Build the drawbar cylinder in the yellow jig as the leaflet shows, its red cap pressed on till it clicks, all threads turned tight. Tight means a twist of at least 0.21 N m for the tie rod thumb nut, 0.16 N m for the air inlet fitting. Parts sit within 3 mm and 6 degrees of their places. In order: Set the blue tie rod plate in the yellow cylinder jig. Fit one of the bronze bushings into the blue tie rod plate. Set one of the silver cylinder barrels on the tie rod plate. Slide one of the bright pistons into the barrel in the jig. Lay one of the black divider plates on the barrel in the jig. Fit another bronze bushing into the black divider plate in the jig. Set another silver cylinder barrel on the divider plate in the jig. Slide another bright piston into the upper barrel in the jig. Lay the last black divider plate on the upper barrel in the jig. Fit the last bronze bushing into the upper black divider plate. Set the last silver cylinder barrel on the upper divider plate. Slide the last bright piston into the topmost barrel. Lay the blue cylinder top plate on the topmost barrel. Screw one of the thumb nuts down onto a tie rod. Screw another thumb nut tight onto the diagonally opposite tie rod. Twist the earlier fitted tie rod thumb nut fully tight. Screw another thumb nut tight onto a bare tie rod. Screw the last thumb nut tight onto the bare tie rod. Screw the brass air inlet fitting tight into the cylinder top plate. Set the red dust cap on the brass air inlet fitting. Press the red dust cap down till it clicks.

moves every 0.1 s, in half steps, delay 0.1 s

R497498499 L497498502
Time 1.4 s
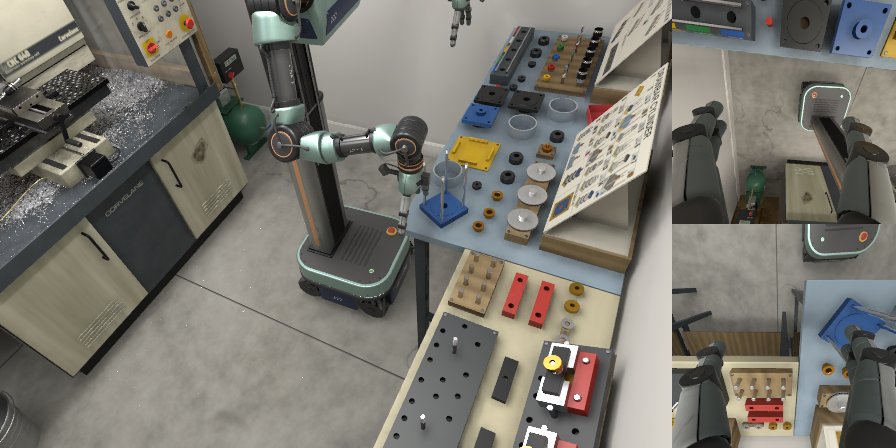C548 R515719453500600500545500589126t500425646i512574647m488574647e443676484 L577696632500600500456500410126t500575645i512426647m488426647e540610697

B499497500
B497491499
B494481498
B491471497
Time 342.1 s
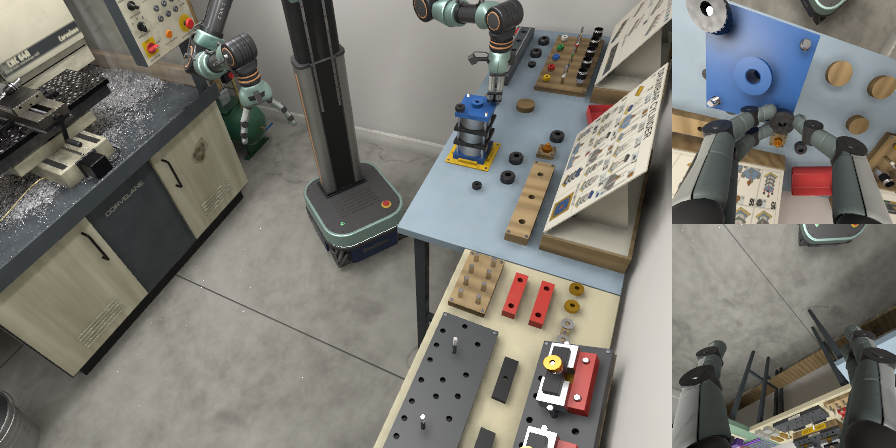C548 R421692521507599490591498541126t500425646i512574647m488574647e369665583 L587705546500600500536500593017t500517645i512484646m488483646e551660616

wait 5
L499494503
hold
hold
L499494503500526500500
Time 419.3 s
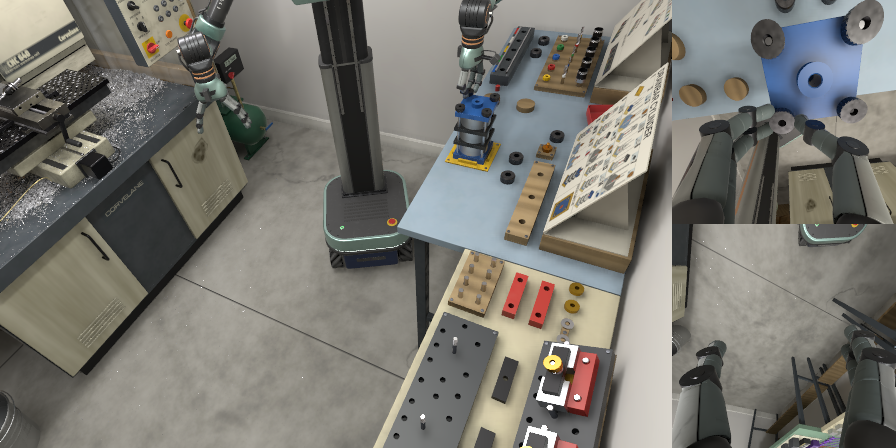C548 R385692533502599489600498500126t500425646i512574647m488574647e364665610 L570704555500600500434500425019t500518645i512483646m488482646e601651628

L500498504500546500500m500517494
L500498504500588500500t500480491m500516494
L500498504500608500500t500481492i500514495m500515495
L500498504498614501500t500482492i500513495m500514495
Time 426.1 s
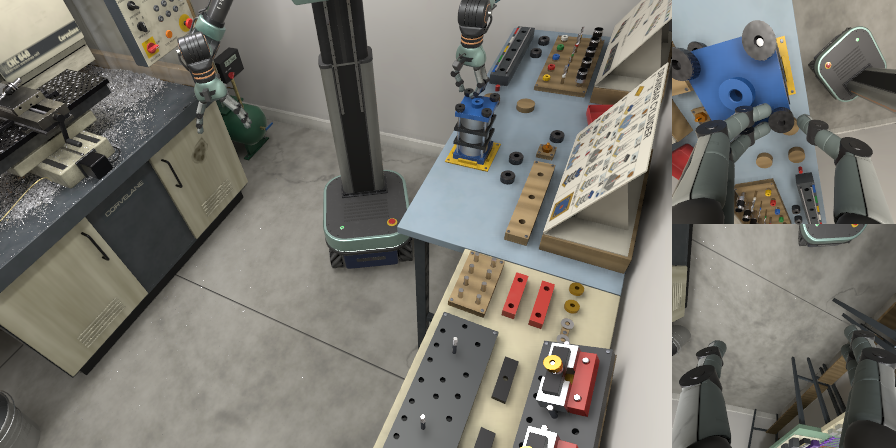C548 R385692533502599489600498500126t500425646i512574647m488574647e364665610 L570704555500600500412500548028t500523646i512478646m488477647e601650628

L500498500500384500500
L500500500500386500500
L499500503500388500500
L499498503500384500500
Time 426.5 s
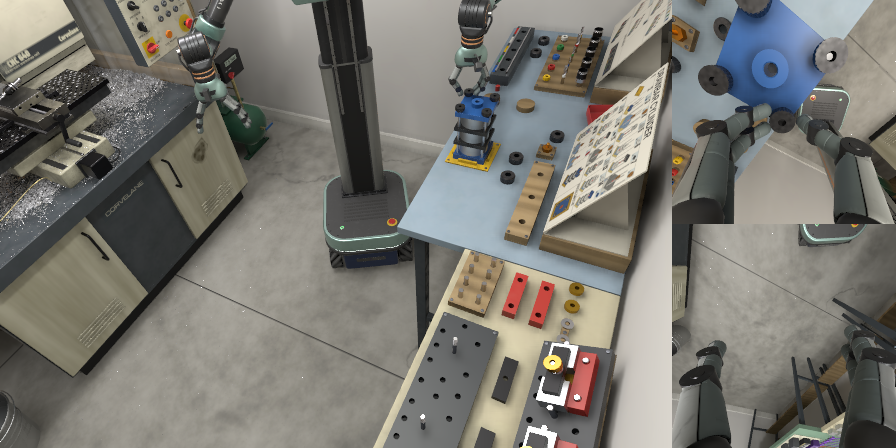C548 R385691533502599489600498500126t500425646i512574647m488574647e364665610 L570704555500600500403500476028t500523646i512478646m488477647e601651628

L501498502499388498500
L501498502499414498500
L501498502500454500500
hold
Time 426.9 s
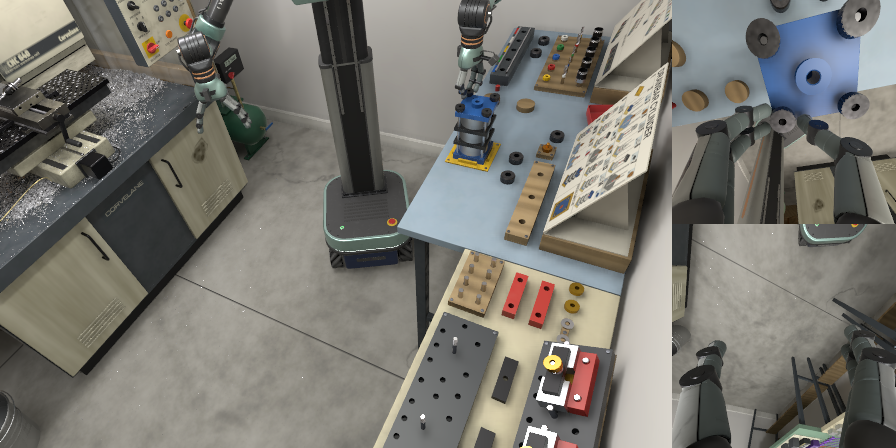C548 R385691533502599489600498500126t500425646i512574647m488574647e364665610 L570704555500600500434500425028t500523646i512478646m488477647e601651628

hold
L499498503
Lt500495500i500505500m500506500
hold
Lt500495499i500503500m500504499
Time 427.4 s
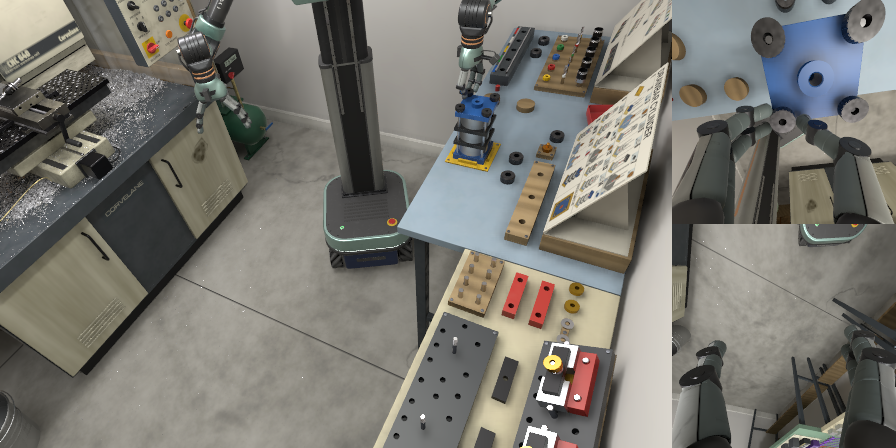C548 R385691533502599489600498500126t500425646i512574647m488574647e364665610 L570704555500600500434500425022t500520646i512481647m488481647e601651628

Lt500488495i500509497m500508497
L499498503500524500500t500483492i500513495m500512495
L499498503500568500500t500485494i500512496m500510496
L500498504500602500500t500484494i500513495m500511496
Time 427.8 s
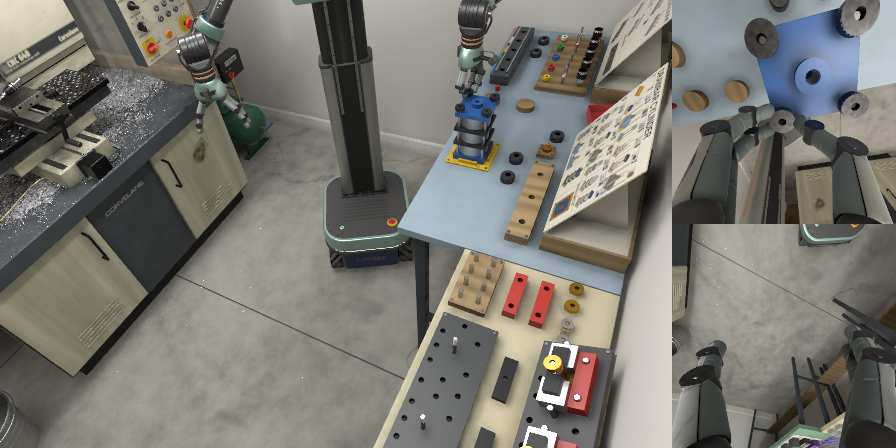C548 R385692533502599489600498500126t500425646i512574647m488574647e364665610 L570704555500600500419500442018t500518645i512482646m488483646e601652628

L502498503498612501500t500486495i500512496m500510497
L502498503500616500500t500488496i500510497m500508498
L502498503500614500500t500487495
L501498502500616500500t500488496i500509497m500507498
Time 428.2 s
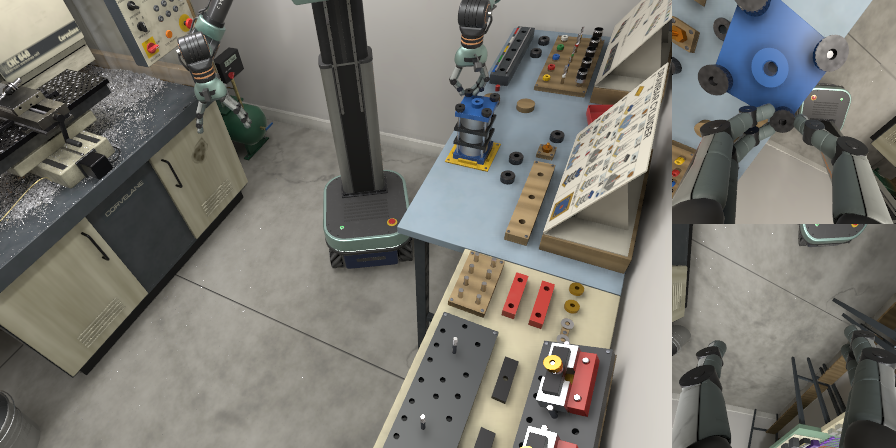C548 R385691533502599489600498500126t500425646i512574647m488574647e364665610 L570704555500600500405500530019t500518645i512482646m488483646e601651628

L501498502500616500500t500489496m500507498
L501498502498616501500t500490496i500508497m500506498
L501498502498614501500t500489496i500509497m500507498
L502498503500612500500t500488495i500510497m500508497
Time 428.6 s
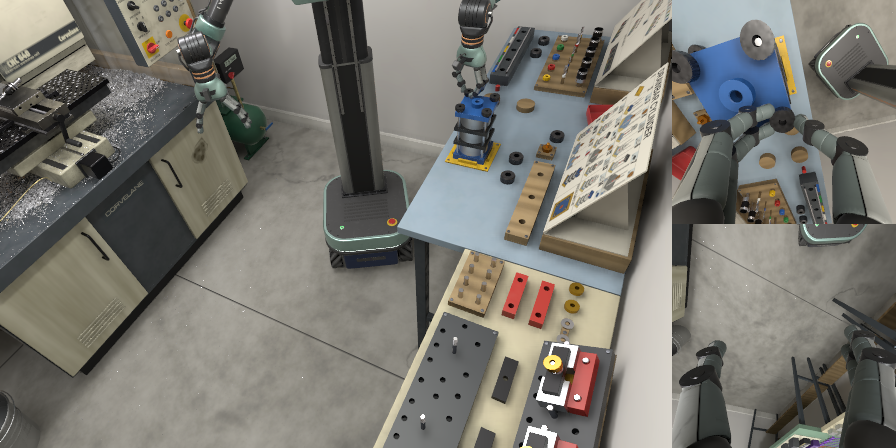C548 R385691533502599489600498500126t500425646i512574647m488574647e364665610 L570704555500600500450500587019t500519645i512482646m488483646e602649628

L501498502500612500500t500491497i500508498m500505498
L499498503500612500500
L499498503500616500500
L501498502500614500500
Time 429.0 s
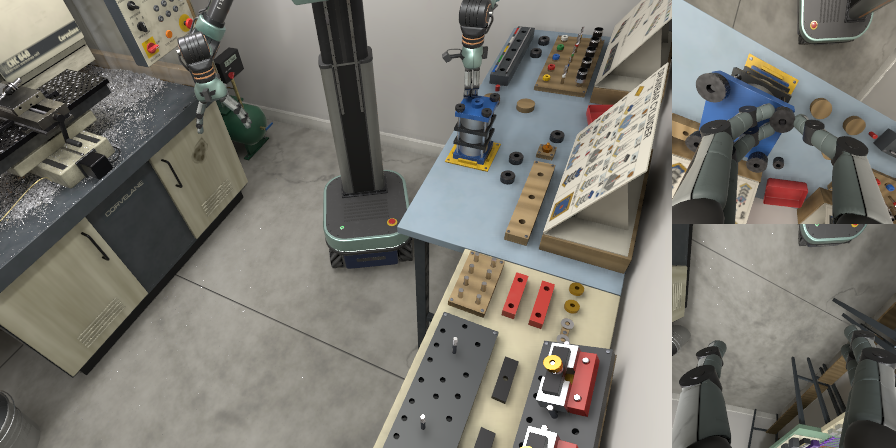C548 R385691533502599489600498500126t500425646i512574647m488574647e364665610 L571704555500600500540500591019t500519645i512482646m488483646e603649628

L501498502500614500500t500490496i500509497m500506498
L499498503500612500500t500491497i500508497m500505498
L499498503500614500500
L499498503500614500500m500506498
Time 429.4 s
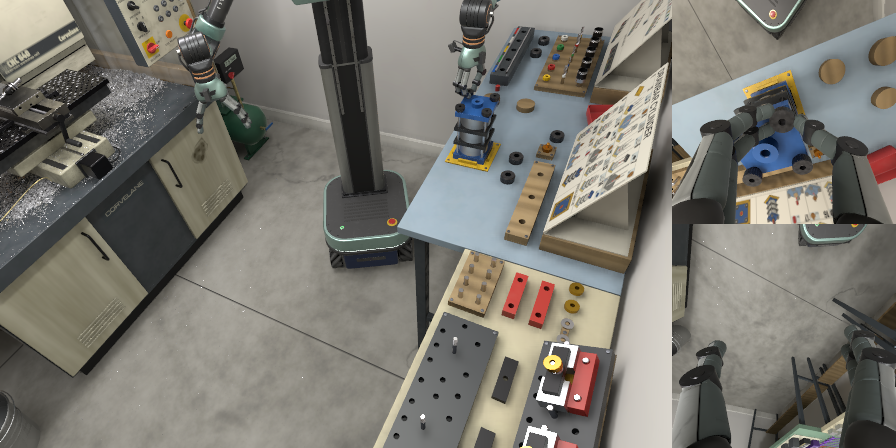C548 R385692533502599489600498500126t500425646i512574647m488574647e364665610 L571704555500600500595500532019t500519645i512482646m488483646e602649628

L499498503499616498500t500488496i500510497m500507498
L499498503499616498500t500486495i500511496m500509497
L499498503500614500500t500486494i500512496
L499498503500614500500t500486495
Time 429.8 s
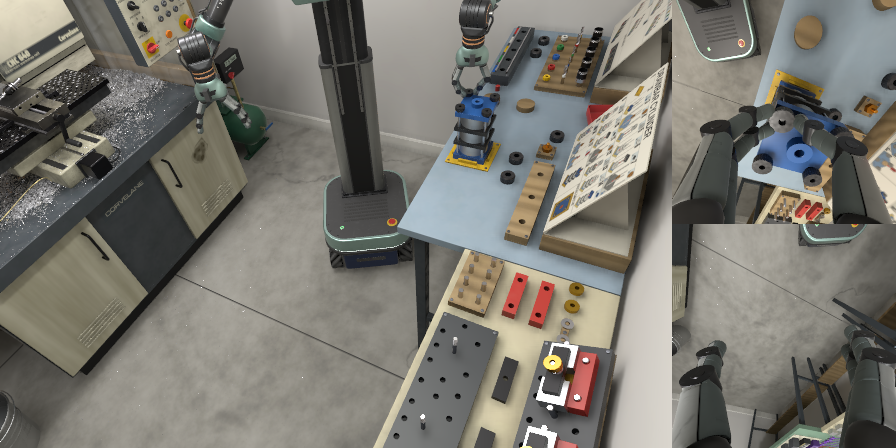C548 R385692533502599489600498500126t500425646i512574647m488574647e364665610 L571704555500600500587500451018t500518645i512482646m488483646e602650628

L499498503500612500500t500487495i500511496
L499498503500616500500
L499498503499616498500
L500498504499616498500t500492497i500508498m500505499
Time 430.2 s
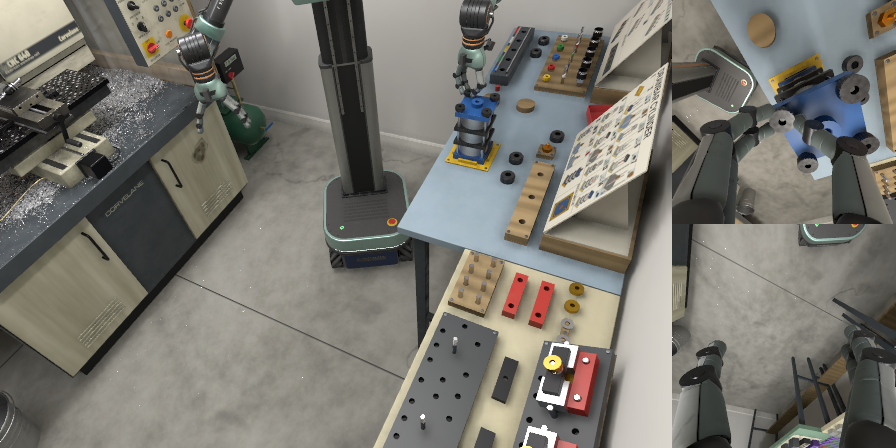C548 R385692533502599489600498500126t500425646i512574647m488574647e364665610 L570704554500600500522500402018t500518645i512482646m488483646e601651628

L500498504500614500500t500490496i500509497m500506498
L501498502500588500500t500491497i500508498m500505499
L501498502500546500500t500489496i500509497m500506498
Lt500487495i500511496m500508497
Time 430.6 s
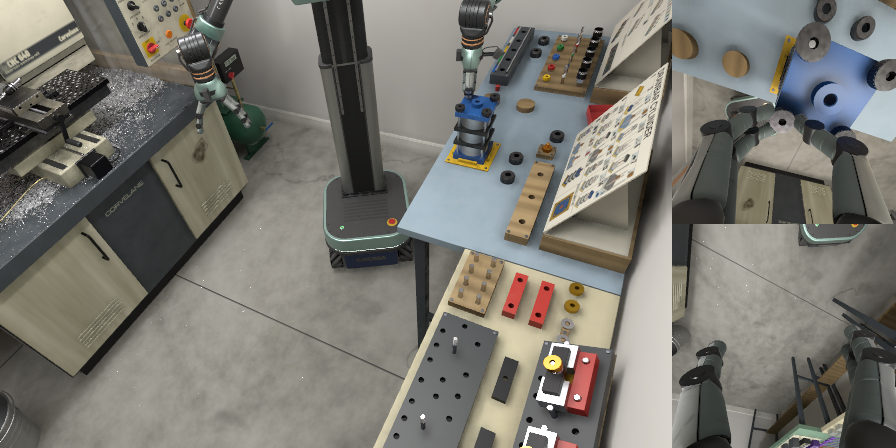C548 R385692533502599489600498500126t500425646i512574647m488574647e364665610 L570704555500600500471500404019t500519645i512482646m488483646e601651628

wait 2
Lt500493498i500505498m500504499
Lt500501500i500500501m500500501
Lt500502500i500499500m500498500
Lt500503500i500497500m500497500
hold
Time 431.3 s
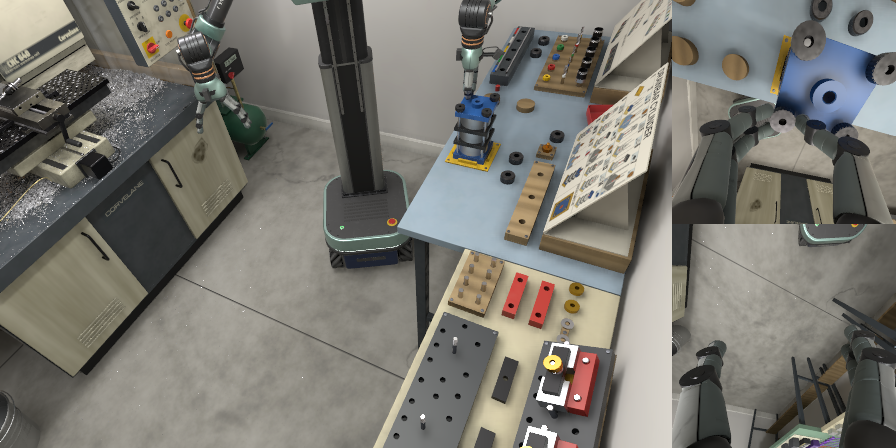C548 R385691533502599489600498500126t500425646i512574647m488574647e364665610 L570704555500600500472500404024t500522645i512480647m488480647e601651628

hold
hold
hold
L499498503500476500500
L502498503500430500500
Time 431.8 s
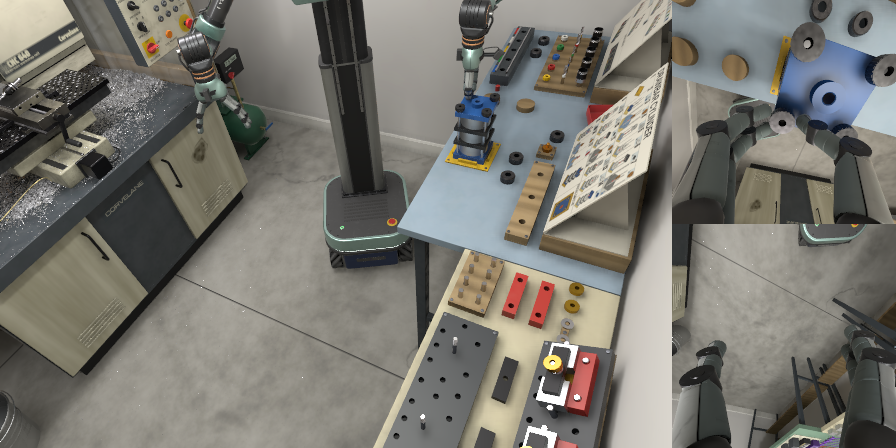C548 R385691533502599489600498500126t500425646i512574647m488574647e364665610 L570704555500600500473500404026t500522646i512478647m488480647e601651628

L502498503500398500500m500499500
L502498503500388500500t500501500
L501498502500386500500
L502498503500386500500m500499500
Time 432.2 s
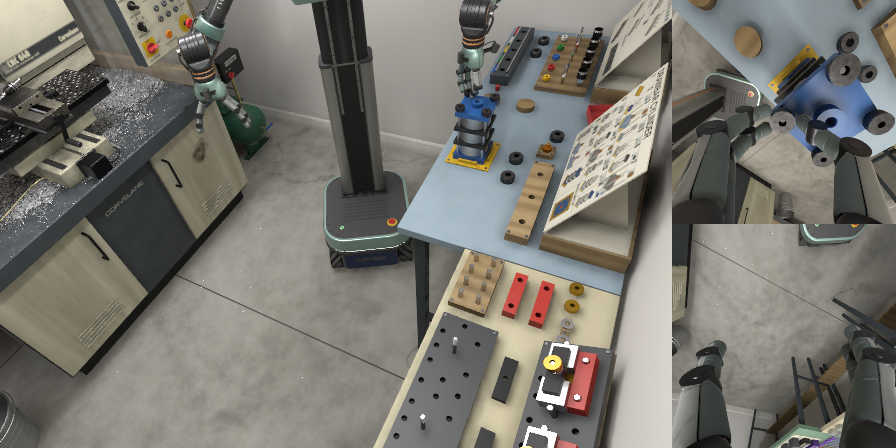C548 R385691533502599489600498500126t500425646i512574647m488574647e364665610 L571704555500600500544500410027t500523646i512478647m488479647e601650628

L500498504500388500500
L500498504500384500500
L500498504500386500500
L500498504500384500500
